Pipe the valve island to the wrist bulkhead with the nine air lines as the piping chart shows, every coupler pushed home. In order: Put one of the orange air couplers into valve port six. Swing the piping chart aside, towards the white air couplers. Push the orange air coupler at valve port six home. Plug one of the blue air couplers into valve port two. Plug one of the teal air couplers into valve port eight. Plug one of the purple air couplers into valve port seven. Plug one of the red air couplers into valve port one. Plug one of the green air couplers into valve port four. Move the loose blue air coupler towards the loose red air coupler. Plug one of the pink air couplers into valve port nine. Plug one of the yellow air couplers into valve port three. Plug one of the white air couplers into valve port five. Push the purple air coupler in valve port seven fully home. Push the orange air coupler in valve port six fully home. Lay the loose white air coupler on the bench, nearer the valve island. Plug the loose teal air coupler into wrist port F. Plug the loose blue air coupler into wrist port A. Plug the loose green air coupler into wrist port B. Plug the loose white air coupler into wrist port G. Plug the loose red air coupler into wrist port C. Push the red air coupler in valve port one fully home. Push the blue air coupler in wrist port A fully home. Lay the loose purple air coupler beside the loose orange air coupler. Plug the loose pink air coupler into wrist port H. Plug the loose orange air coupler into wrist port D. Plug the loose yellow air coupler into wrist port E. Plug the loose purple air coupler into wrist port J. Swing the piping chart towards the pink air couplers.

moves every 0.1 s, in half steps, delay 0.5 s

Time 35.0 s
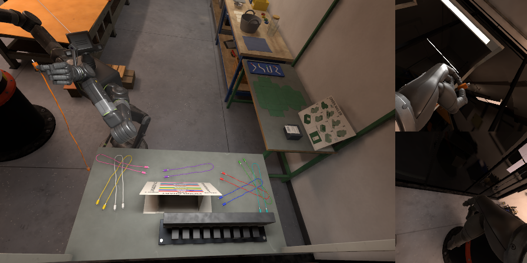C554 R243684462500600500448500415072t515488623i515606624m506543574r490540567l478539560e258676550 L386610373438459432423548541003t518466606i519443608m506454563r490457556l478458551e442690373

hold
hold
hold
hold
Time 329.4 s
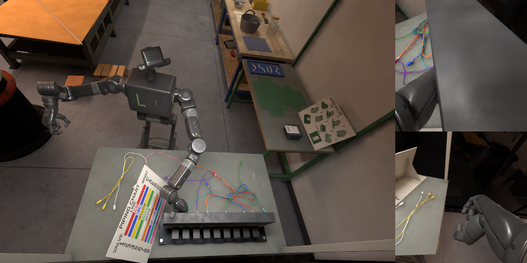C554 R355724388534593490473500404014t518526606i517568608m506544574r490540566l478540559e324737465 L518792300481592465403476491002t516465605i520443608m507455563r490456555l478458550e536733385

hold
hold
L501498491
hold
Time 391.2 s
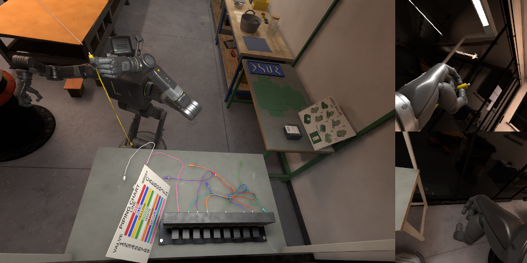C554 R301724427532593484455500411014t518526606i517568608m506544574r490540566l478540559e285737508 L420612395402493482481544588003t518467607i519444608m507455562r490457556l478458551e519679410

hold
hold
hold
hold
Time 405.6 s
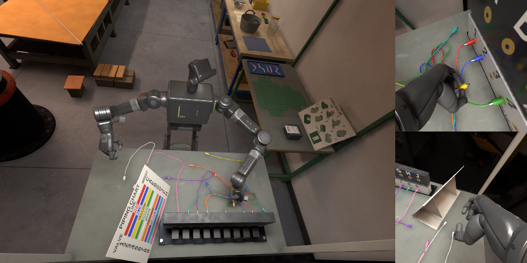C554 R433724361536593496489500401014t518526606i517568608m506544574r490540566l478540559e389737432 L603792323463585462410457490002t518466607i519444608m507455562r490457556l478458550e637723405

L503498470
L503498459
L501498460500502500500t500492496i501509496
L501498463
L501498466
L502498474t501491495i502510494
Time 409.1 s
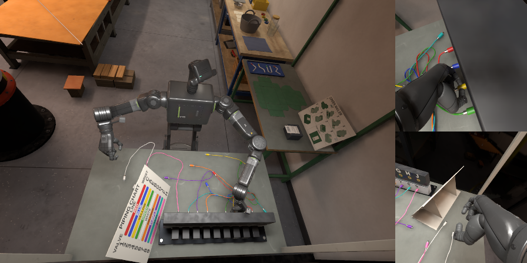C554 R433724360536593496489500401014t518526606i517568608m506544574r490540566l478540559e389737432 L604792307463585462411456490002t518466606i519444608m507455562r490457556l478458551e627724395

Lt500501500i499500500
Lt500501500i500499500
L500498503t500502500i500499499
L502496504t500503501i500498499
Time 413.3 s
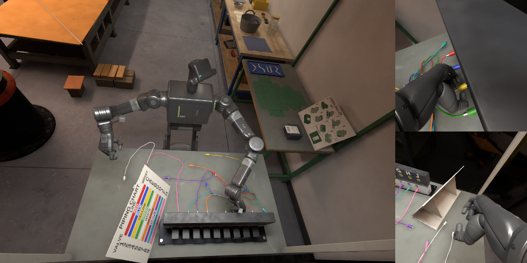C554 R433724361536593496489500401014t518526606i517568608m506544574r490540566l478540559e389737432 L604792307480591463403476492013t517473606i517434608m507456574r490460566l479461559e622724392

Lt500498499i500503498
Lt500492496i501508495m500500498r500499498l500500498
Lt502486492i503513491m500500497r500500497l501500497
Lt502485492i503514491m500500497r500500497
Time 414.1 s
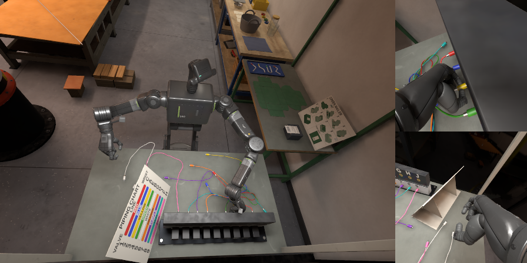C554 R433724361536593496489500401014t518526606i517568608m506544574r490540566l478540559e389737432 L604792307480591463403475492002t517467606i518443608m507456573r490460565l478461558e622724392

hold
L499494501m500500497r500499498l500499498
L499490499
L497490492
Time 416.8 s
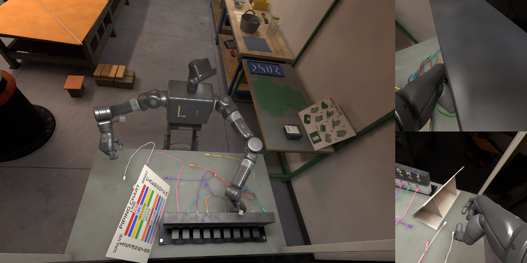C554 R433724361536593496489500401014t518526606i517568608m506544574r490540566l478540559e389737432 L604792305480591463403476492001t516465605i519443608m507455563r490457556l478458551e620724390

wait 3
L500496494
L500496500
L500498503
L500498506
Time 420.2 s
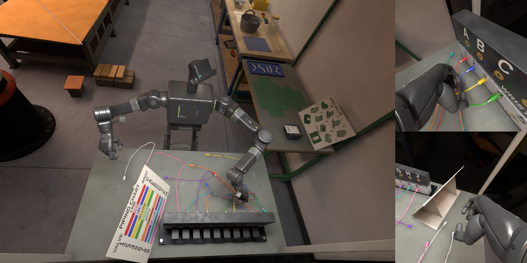C554 R433724361536593496489500401014t518526606i517568608m506544574r490540566l478540559e389737432 L604777323482593467402485513014t517473606i517432608m506456574r490459565l478461559e635716402

hold
B498503504
B490510517
B480521534
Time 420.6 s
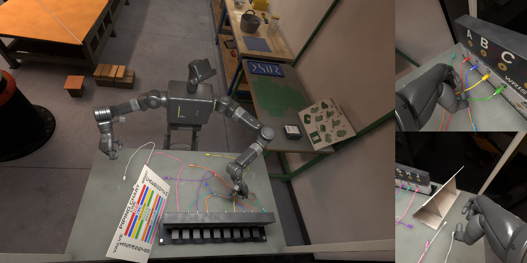C554 R433724361536593496489500401014t518526606i517568608m506544574r490540566l478540559e389737432 L604774327482593468403488520014t517473606i517432608m506456574r490459566l479461560e639713406

B470530551
B462537561
B459539566
B460539566
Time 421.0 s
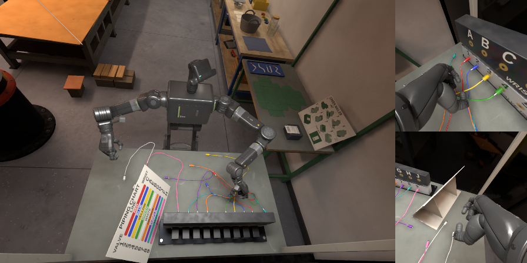C554 R434725360536593496490500401014t518526606i517568608m506544574r490540566l478540559e389737431 L605774328483593468402488519014t517473606i517432608m506456574r490459566l479461560e639713406

B464535560
B471528547
B481519532
B492508514
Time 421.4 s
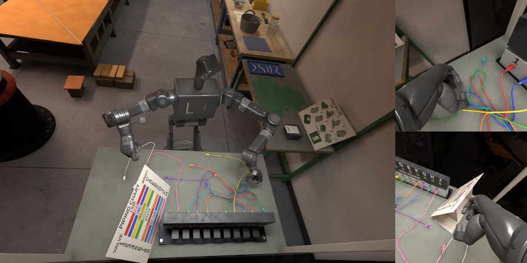C554 R463724363536593502505500400014t518526606i517568608m506544574r490540566l478540559e404737426 L637775358487593466401488503014t517473606i517432608m506456574r490459566l479461560e656713436

hold
hold
hold
hold
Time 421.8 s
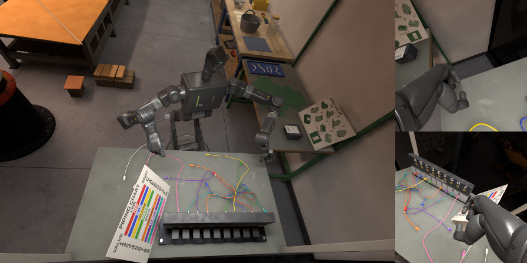C554 R491724372535594507521500402014t518526606i517568608m506544574r490540566l478540559e425737424 L664774394493593464402487488014t517473606i517432608m506456574r490459566l479461560e671713476

hold
hold
hold
hold
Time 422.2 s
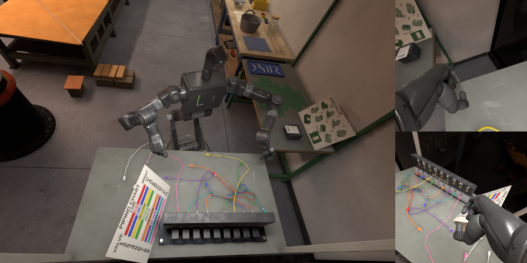C554 R492725370535593508522500403014t518526606i517568608m506544574r490540566l478540559e428737424 L665775395494593464402488487014t517473606i517432608m506456574r490459566l479461560e672713481

E498500
E486500
E461500
E429500
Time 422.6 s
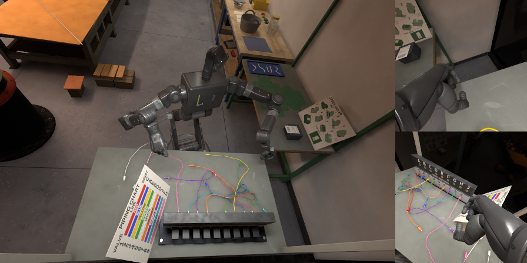C554 R493724371535593508522500403014t518526606i517568608m506544574r490540566l478540559e428737423 L665774396493593464402488486014t517473606i517432608m506456574r490459566l479461560e672713481

E397500
E371500
E351500
E342500
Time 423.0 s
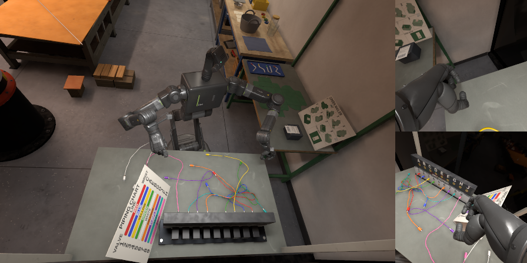C554 R493724371535593508522500403014t518526606i517568608m506544574r490540566l478540559e428737423 L665774396494593464402488486014t517473606i517432608m506456574r490459566l479461560e672713481

E342500
E353500
E373500
E401500
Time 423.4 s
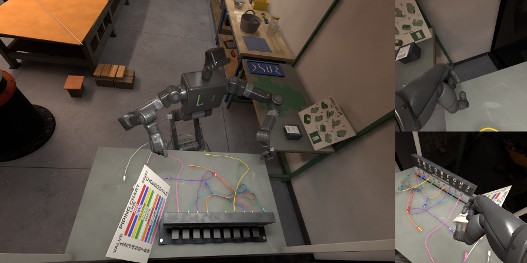C554 R493724371535593508522500403014t518526606i517568608m506544574r490540566l478540559e428737423 L665774396494593464402488486014t517473606i517432608m506456574r490459566l479461560e672713481

E435500
hold
hold
hold
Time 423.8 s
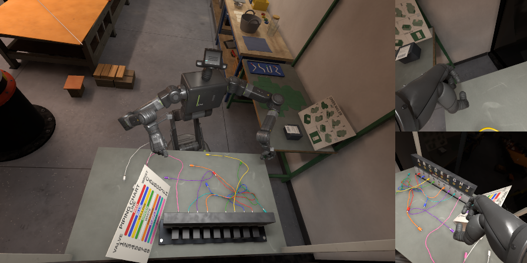C554 R493724371535593508522500403014t518526606i517568608m506544574r490540566l478540559e428737423 L665774396494593464402488486014t517473606i517432608m506456574r490459566l479461560e672713481

hold
hold
hold
R498498501500502500500
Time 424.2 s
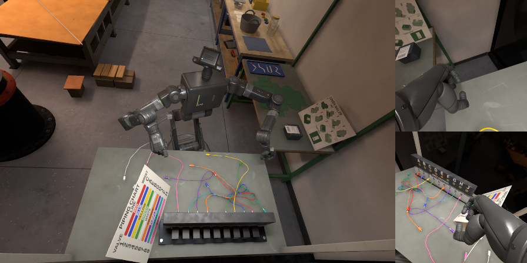C554 R493724371535593508522500403014t518526606i517568608m506544574r490540566l478540559e428737423 L665774396494593464402488486014t517473606i517432608m506456574r490459566l479461560e672713481

R481504500500510500500
R459510497500520500500e491518524
R435518497500530500500e489526536
R422520495500538500500e485526543
R416522495500542500500e490530544
R415522493501542502500e488524544
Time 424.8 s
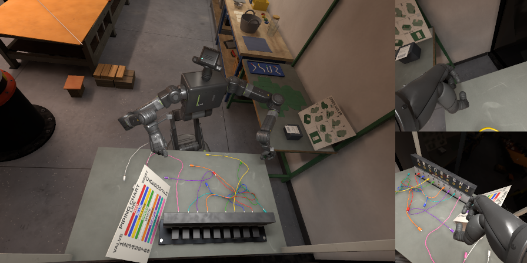C554 R492724371535593508521500402014t518526606i517568608m506544574r490540566l478540559e428737424 L665774396494593464402488486014t517473606i517432608m506456574r490459566l479461560e672713481

R417522492501542502500e488520544
R417522492501542502500e492520539
R417522492499542503500e491516541
R417522492499542503500e492514539
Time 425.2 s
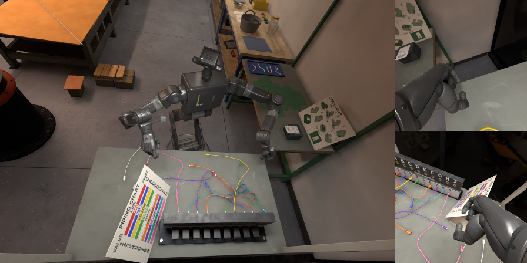C554 R480728369537593500500500400014t518526606i517568608m506544574r490540566l478540559e426742429 L665775396493593464402488486014t517473606i517432608m506456574r490459566l479461560e672714481

R417522492501542502500
R419522492500542500500
R419524492500540500500
R423526492501540502500
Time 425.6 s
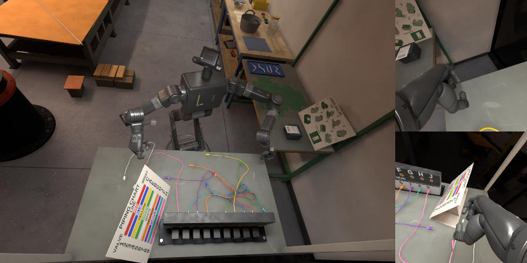C554 R463733367535593490472500404014t518526606i517568608m506544574r490540566l478540559e425747438 L665774396493593464402488486014t517473606i517432608m506456574r490459566l479461560e672713481

R428534493501542502500
R434542493499542503500
R446556495499542503500
R457568498501542502500e510526528
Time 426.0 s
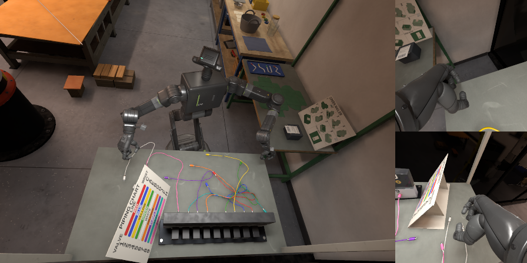C554 R446738365531593481446500416014t518526606i517568608m506544574r490540566l478540559e424750444 L665774396494593464402488486014t517473606i517432608m506456574r490459566l479461560e672713481

R474584498500542500500e513532532
R485598499500540500500e519536531
R496610499500540500500e527544529
R501614502501540502500e531542523
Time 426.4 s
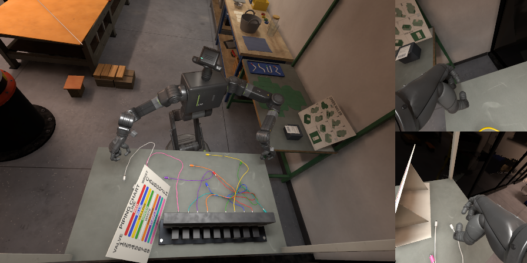C554 R432745364524593473425500433014t518526606i517568608m506544574r490540566l478540559e425754448 L665774396494593464402488486014t517473606i517432608m506456574r490459566l479461560e672713481

R503618501500540500500e534544520
R503614501500538500500e536542513
R503594501498530501500e534534505
R503568501501522502500e526526502
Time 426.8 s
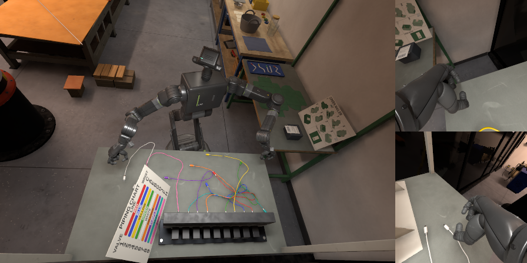C554 R426763363516593468410500457014t518526606i517568608m506544574r490540566l478540559e428761453 L665774396494593464402488486014t517473606i517432608m506456574r490459566l479461560e672714481

R503536501500512500500e515514499
R503512501500506500500
hold
hold
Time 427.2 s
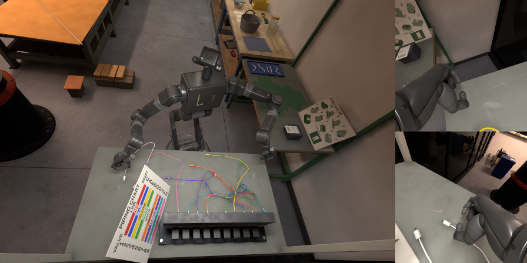C554 R426786363507593465402500482014t518526606i517568608m506544574r490540566l478540559e435769457 L665774396494593464402488486014t517473606i517432608m506456574r490459566l479461560e672713481

hold
R504510488
R506522475
R507532466
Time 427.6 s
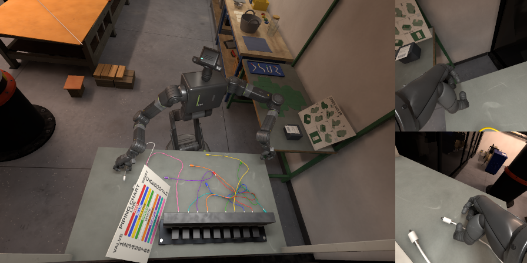C554 R426793363504593464401500490014t518526606i517568608m506544574r490540566l478540559e438773458 L665774396494593464402488486014t517473606i517432608m506456574r490459566l479461560e672714481

R505536466
R505534477
R505530490
R501522497
R500516500
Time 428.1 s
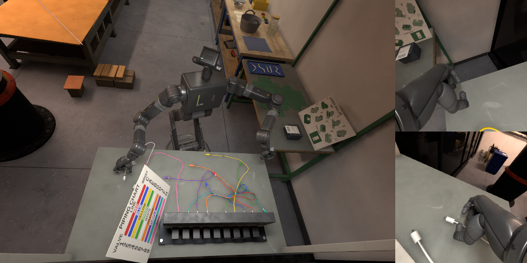C554 R426795360504593464401500490014t518526606i517568608m506544574r490540566l478540559e439773456 L665774396494593464402488486014t517473606i517432608m506456574r490459566l479461560e672714481

hold
hold
hold
R501500502t500505500i500495500
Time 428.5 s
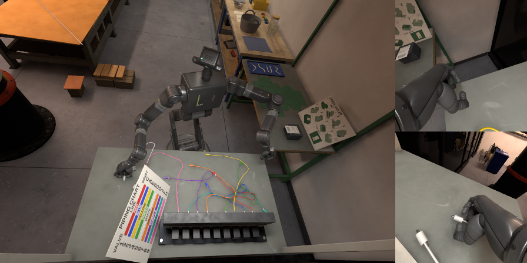C554 R427802356504593464401500490014t518526606i517568608m506544574r490540566l478540559e441774453 L665774396494593464402488486014t517473606i517432608m506456574r490459566l479461560e672714481

hold
R501502502i501495500
Ri501495500
Ri500495500
Rt499502500i500495500
Rt499503500i500495500
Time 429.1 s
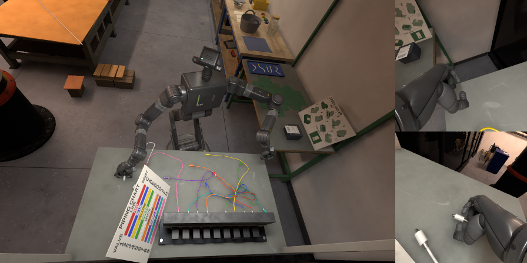C554 R427804356504593464401500490013t518527606i517567608m506544574r490540566l478540559e442775453 L665774396494593464402488486014t517473606i517432608m506456574r490459566l479461560e672714481

Rt500501500i500500501
Rt500505498i501495497m500500499r500500499l501500499
R502502499t501511495i502490494m500500497r500500497l500500497
Rt501515492i503486491l501500497
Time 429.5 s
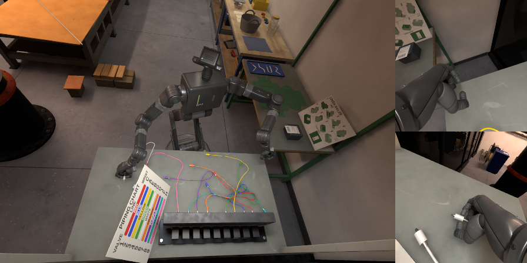C554 R427804356504593464401500490005t518531606i518560608m506544574r490540566l478540559e442775453 L665774396494593464402488486014t517473606i517432608m506456574r490459566l479461560e672714481

Rm500500497r500500497
R500498500t502515493i503486492m500500497r500500497l501501498
R500492500m500500497l500500498
R500484500m500500497r500500497l500500498e492492496
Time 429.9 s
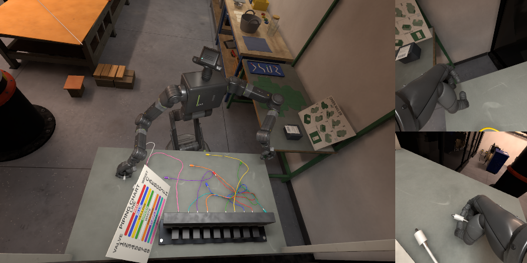C554 R427804356504593464401500490003t518533606i518558608m506544574r490540566l479540559e442775453 L665774396494593464402488486014t517473606i517432608m506456574r490459566l479461560e672714481

R500474500t501511495i502489495m500500497l500500498e490488495
R500466500t500506497i501493497m500500497r500501497l500501498
R500458500m500500497l500501498
R503462501t501506497m500500497r500501498l500501498
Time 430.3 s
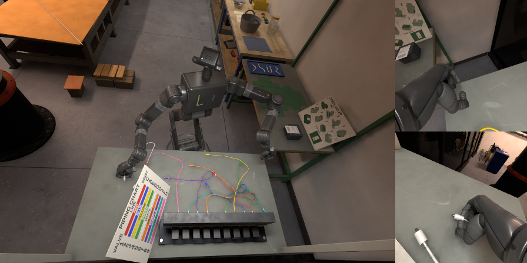C554 R427804356504593464401500490001t518534605i519557607m506544570r490540562l479540556e442775453 L665774396494593464402488486014t517473606i517432608m506456574r490459566l479461560e672714481

R503476501m500501498r500501498
hold
hold
Rr499502499
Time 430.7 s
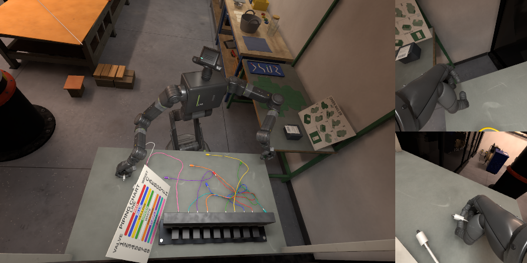C554 R427800356504593464401500490001t518534606i518557608m506544566r490540559l479540553e441773452 L665774396494593464402488486014t517473606i517432608m506456574r490459566l479461560e672713481

R500494500
R500468500
R501438502498500501500
R505408509491504505500e483482489
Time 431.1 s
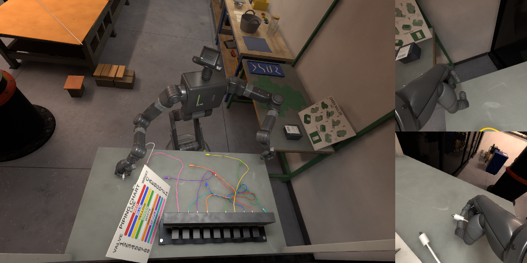C554 R427795356504593464401500490002t518534606i518557608m506545563r490541556l478541551e440773451 L665774396494593464402488486014t517473606i517432608m506456574r490459566l479461560e672713481

R508394518485506512500e481482494
R509384526478508516500t501507496i502492495e483484500
R510386528474510517500t501509495i502490494e487488500
R510386530472510516500t501511495i502489494e489486498
R510388530470510517500t501512494i502488493e489484493
